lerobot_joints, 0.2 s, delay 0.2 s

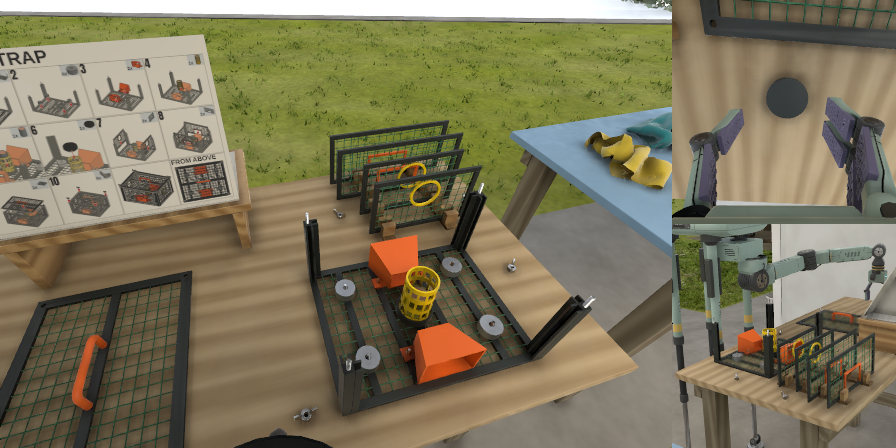R joints -76 97 85 63 86 97 106, 691 443 82, 0 0 -100, -100 8 0, 84. Torso joints 615. Base. Head -24 44. Camera 231 -33 548, 66 -29 -69, -41 -91 0
{"j1.pos": -75.6, "j2.pos": 97.0, "j3.pos": 85.4, "j4.pos": 63.4, "j5.pos": 85.8, "j6.pos": 97.3, "j7.pos": 106.3, "grip.pos": 70, "t1.pos": 614.7, "forward.pos": 0.0, "left.pos": 0.0, "turn_left.pos": 0.0, "pan.pos": -24.0, "tilt.pos": 43.9}

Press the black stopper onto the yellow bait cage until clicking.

{"j1.pos": -77.0, "j2.pos": 93.5, "j3.pos": 87.5, "j4.pos": 66.5, "j5.pos": 87.8, "j6.pos": 93.7, "j7.pos": 104.6, "grip.pos": 70, "t1.pos": 614.8, "forward.pos": 0.0, "left.pos": 0.0, "turn_left.pos": 0.0, "pan.pos": -24.2, "tilt.pos": 43.9}
